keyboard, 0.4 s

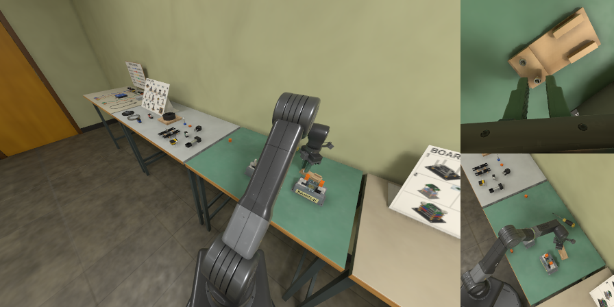R 408 579 616, 0 100 0, 20 0 -98, 20. Base. Camera 618, 0 61 79, 100 0 0

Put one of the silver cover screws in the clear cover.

> f7 s1 x20
